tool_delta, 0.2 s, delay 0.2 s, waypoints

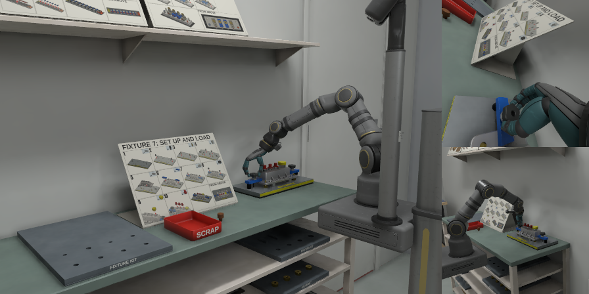R 135 383 1666, 1 100 -1, -100 1 3, 29, tips 12 18 104, 18 61 106, 4 60 105. Base. Camera 463, 0 16 99, 100 1 0

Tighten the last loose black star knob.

R500499500500500572485t502522494i499485496m500492498 B500499500
